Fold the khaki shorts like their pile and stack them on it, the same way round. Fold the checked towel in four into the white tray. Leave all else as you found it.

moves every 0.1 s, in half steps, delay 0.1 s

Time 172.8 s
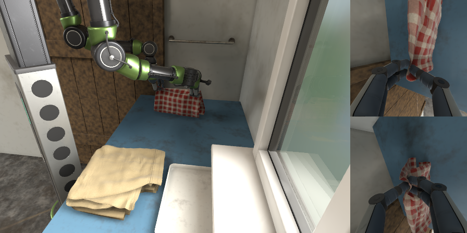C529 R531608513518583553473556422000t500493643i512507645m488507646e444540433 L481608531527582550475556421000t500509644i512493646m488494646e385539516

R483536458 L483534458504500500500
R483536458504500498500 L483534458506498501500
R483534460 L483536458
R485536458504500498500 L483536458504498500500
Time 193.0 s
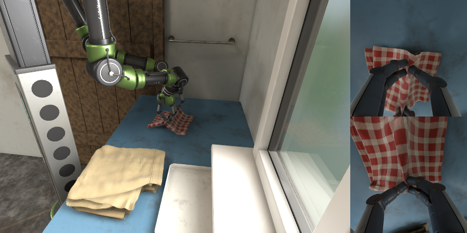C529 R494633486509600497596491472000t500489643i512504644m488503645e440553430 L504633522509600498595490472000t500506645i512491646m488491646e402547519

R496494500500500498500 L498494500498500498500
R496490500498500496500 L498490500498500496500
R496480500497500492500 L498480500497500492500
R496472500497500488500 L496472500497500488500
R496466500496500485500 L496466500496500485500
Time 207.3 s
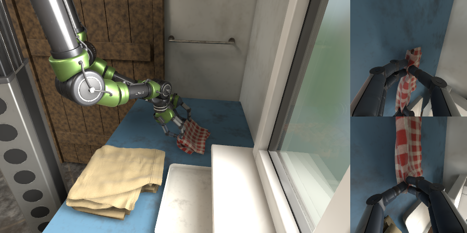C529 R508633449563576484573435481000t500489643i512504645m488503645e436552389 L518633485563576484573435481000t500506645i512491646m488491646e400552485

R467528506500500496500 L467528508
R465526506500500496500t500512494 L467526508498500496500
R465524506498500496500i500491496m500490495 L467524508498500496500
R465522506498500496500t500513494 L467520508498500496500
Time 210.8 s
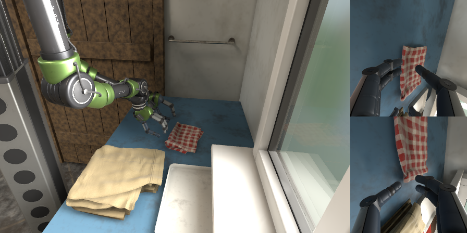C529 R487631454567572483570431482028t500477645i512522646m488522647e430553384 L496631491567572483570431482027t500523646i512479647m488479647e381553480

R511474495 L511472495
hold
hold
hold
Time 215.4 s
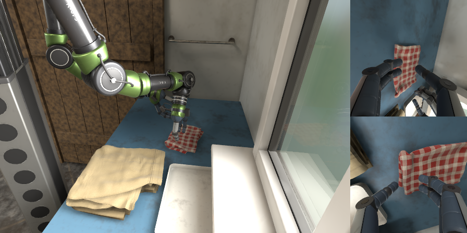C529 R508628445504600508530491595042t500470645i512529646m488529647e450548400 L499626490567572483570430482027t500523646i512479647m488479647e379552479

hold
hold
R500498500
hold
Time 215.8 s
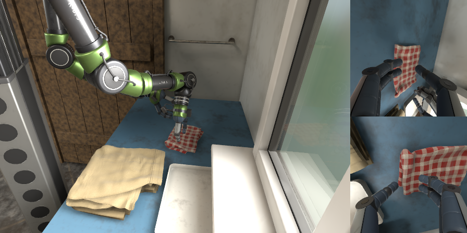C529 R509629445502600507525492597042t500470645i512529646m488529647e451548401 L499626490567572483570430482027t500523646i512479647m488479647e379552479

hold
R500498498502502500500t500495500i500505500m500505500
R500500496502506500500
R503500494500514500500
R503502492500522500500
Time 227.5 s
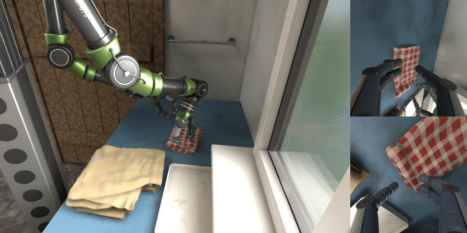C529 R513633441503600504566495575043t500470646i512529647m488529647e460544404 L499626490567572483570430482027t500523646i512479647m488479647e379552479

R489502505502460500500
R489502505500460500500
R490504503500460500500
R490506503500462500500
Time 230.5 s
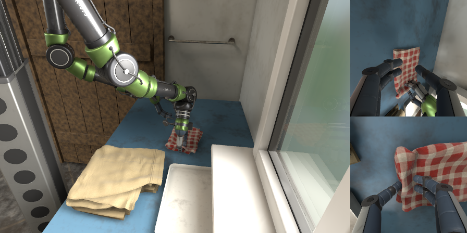C529 R511644443501600506521494598022t500479646i512518647m488518647e458544407 L499626490567572483569430482027t500523646i512479647m488479647e379552479

Rt500506500i500493500m500495500
R496506496t500506500i500499500m500494500
Rt500506500i500500499m500494500
Rt500506500m500494500
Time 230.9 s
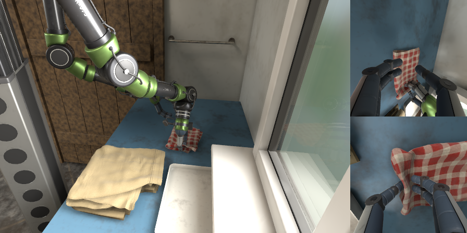C529 R511644443501600506521493598011t500485646i512514647m488513647e458544407 L498626490567572483569430482027t500523646i512479647m488479647e379552479

Rt500506500m500499500
Rt500507499
Rt500507499m500499499
Rt500507499
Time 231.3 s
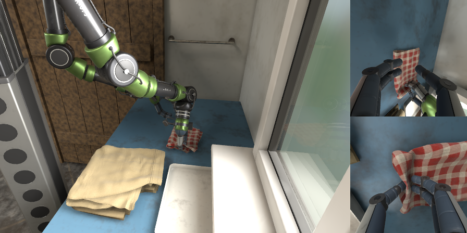C529 R511644443502600506521494598006t500490646i512514646m488513647e458544407 L498626490567572483569430482027t500523646i512479647m488479647e379552479

Rt500504498i500498500m500496499
Rt500510495i500492498m500490497
Rt500516491i500488495m500485494
Rt500517491i500487495m500484494
hold
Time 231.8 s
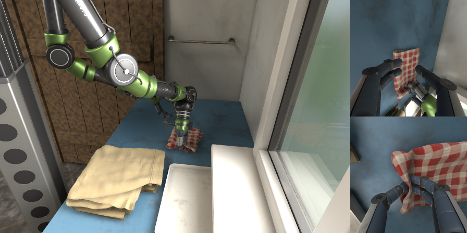C529 R511644443502600506521494598001t500494645i512512646m488512647e458544407 L499626490567572483570430482027t500523646i512479647m488479647e379552479

hold
R497500494502500500500
R497496494504500500500
R499488492508500499500m500485494
R503482492512498497500
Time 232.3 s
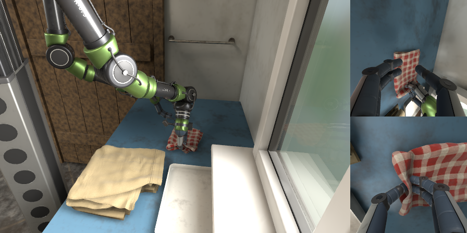C529 R510644443502600507521493598000t500495645i512511645m488511646e457544406 L499626490567572483570430482027t500523646i512479647m488479647e379552479

R503478490514498498500
R505476489517496496500 L498498498
R503478488516496498500
R506480487517494496500
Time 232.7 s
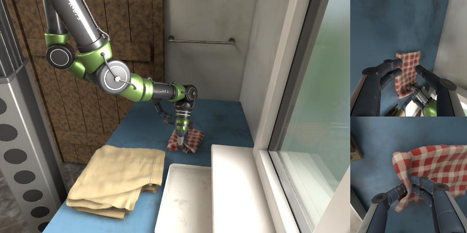C529 R511640442503599515519485597000t500496645i512511645m488511646e453547401 L499626490567572483570430482027t500523646i512479647m488479647e379552479

R508482487516494498500
R508484485517494496500
R510484483515494496500
R508486483515494496500
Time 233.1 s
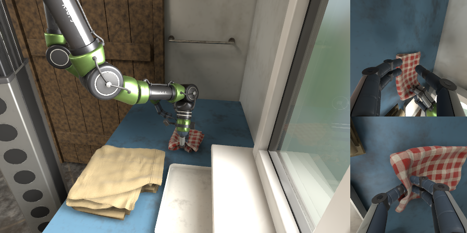C529 R513638440504597524516476596000t500496644i512511645m488511646e449549395 L499626490567572483570430482027t500523646i512479647m488479647e379552479

R508488485512494497500
R504494486510496499500
R503496492
hold
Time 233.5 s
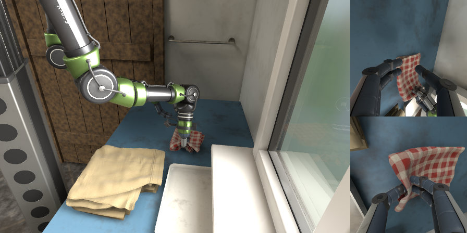C529 R514636438504595531513469594000t500496644i512511645m488511646e446550392 L499626490567572483570430482027t500523646i512479647m488479647e379552479

hold
hold
R500498496
R503498492502498498500
R510494487504496498500
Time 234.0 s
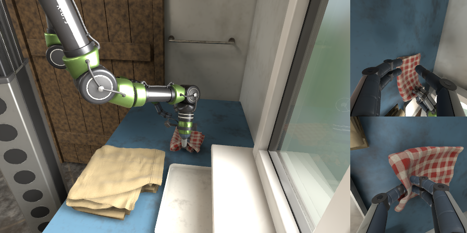C529 R514636438504595531512468594000t500496644i512511645m488511646e446551391 L499626490567572483570430482027t500523646i512479647m488479647e379552479

R514492482506492499500
R519488474508490499500
R524488467510490499500
R523488460510488499500
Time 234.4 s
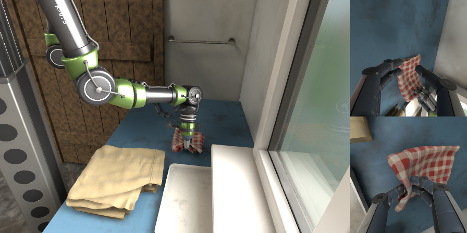C529 R517635435503594535508465593000t500496644i512511645m488511646e445551390 L499626490567572483570430482027t500523646i512479647m488479647e379552479

R523488456512488499500
R519490454510490499500
R515490453510494499500
R511492453508498499500
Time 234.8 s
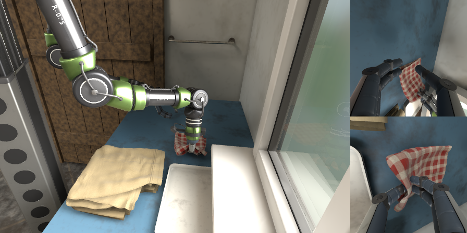C529 R521633428501591541503459591000t500496644i512511645m488511646e445551387 L499626490567572483570430482027t500523646i512479647m488479647e379552479

R510494451506500499500
R508494449506500499500
R506494446506500499500
R502494446506500499500
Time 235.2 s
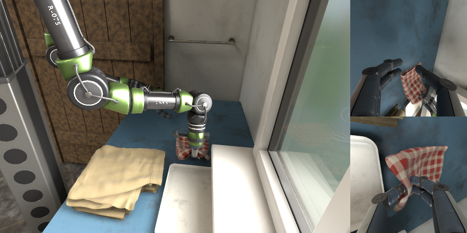C529 R523632420501590544502456590000t500496644i512511645m488511646e444552385 L499626490567572483570430482027t500523646i512479647m488479647e379552479

R500496448506500499500
R496498449506502499500
R494498449
R494498449504504498500
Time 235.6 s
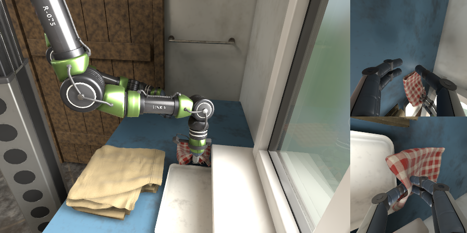C529 R523632412501588548502452588000t500496644i512511645m488511646e441552383 L499626490567572483570430482027t500523646i512479647m488479647e379552479

R492500449504506500500
R492500449504506500500
R492500451504506500500
R492500451504506498500
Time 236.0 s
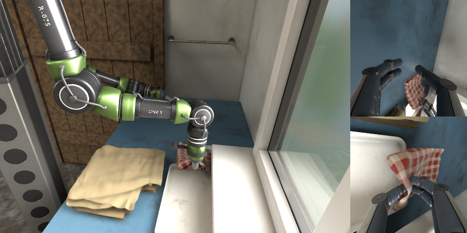C529 R522632404503587550505450587000t500496644i512511645m488511646e439552381 L499626490567572483570430482027t500523646i512479647m488479647e379552479

R490500450
R489502454502504500500
R490500463502504500500
R493500473
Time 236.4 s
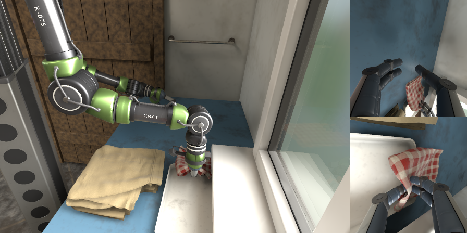C529 R521632396504586551507449586000t500496644i512511645m488511646e436553380 L499626490567572483570430482027t500523646i512479647m488479647e379552479

R496500481
R497500490
hold
hold
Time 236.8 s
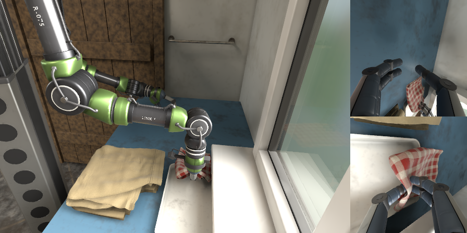C529 R520632394505585552508448585000t500496644i512511645m488511646e436553380 L499626490567572483570431482027t500523646i512479647m488479647e379552479

hold
R496498496
R497498492
R496498483
R495500477
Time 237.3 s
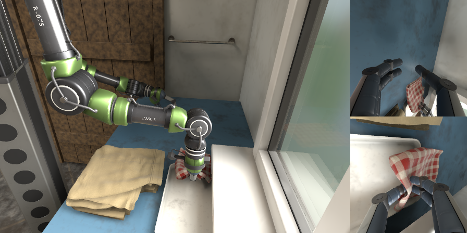C529 R520632393505586552508448585000t500496644i512511645m488511646e435553380 L499626490567572483570431482027t500523646i512479647m488479647e379552479

R494500467502502500500
R492500461
R493500455
R491502453
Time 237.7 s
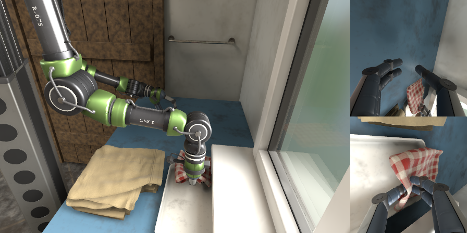C529 R519632388505585552509447585000t500496644i512511645m488511646e435553379 L499626490567572483570431482027t500523646i512479647m488479647e379552479

R491502453
R491502453
R491502453498502500500
R491504453
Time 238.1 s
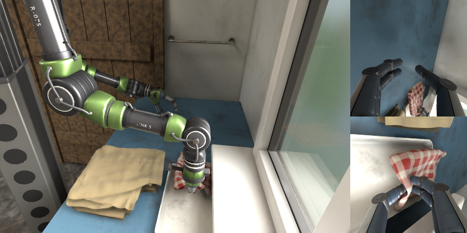C529 R518633380505585553509447584000t500496644i512511645m488511646e435553379 L499626490567572483570431482027t500523646i512479647m488479647e379552479

R492504451
R491504453
R491504453
R493504453
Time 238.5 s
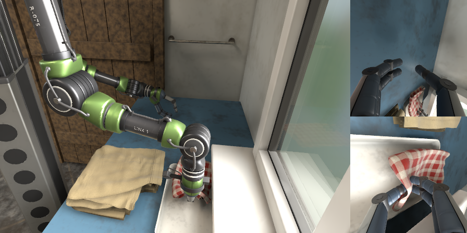C529 R517634372505585552510448585000t500496644i512511645m488511646e435553378 L499626490567572483570431482027t500523646i512479647m488479647e379552479

R493506453498502500500
R493508453
R491510453496502500500
R491510453
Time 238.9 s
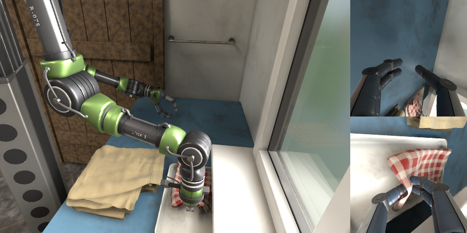C529 R516635365506585552510448585000t500496644i512511645m488511646e436553377 L499626490567572483570431482027t500523646i512479647m488479647e379552479

R491512455
R489514456498502500500
R489516458
R491518459
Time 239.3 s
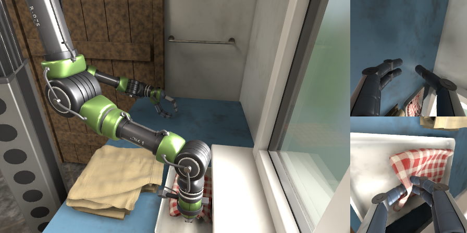C529 R515637358506586551511449585000t500496644i512511645m488511646e438552376 L499626490567572483570431482027t500523646i512479647m488479647e379552479

R492518465498500500500
R494518469
R494514479
R496510485498500500500
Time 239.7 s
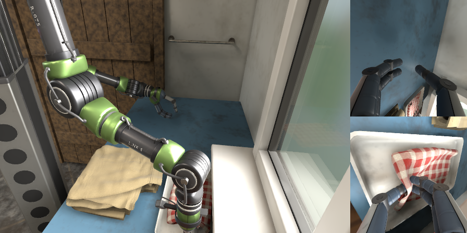C529 R514640352506586550511450586000t500496644i512511645m488511646e440552374 L499626490567572483570431482027t500523646i512479647m488479647e379552479

hold
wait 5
R498498502
hold
hold
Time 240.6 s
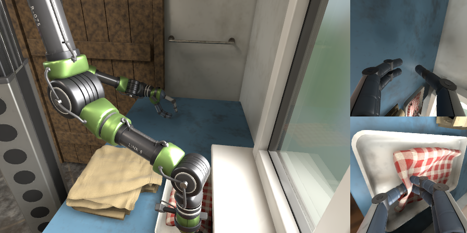C529 R514641351506587549511450586000t500496644i512511645m488511646e440552374 L499626490567572483570431482027t500523646i512479647m488479647e379552479

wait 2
Rt500513493i500491497m500488495
R498496500t500502497i500498499m500495498
Rt500488500i500507500m500506499
Rt500482501i500511501m500511500
R498496500t500482502i500512502m500513501
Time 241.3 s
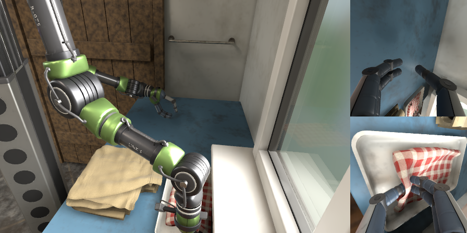C529 R514641351506587549511450586005t500490644i512513645m488512645e440552374 L499626490567572483570431482027t500523646i512479647m488479647e379552479

Rt500490501i500507501m500508501
R496496498
R496496496
R497496492
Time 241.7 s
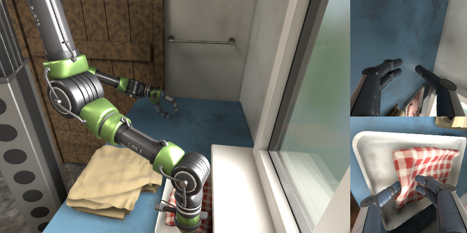C529 R514640350506587549511450586028t500477645i512522647m488522646e440552374 L499626490567572483570431482027t500523646i512479647m488479647e379552479

R497494488
R496492483
R496488479
R494484479
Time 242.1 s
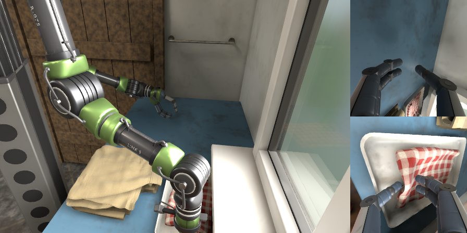C529 R514640348506587549511450586028t500477645i512522646m488522646e440552373 L499626490567572483570431482027t500523646i512479647m488479647e379552479

R496482479
R496478479
R496474481
R496466483
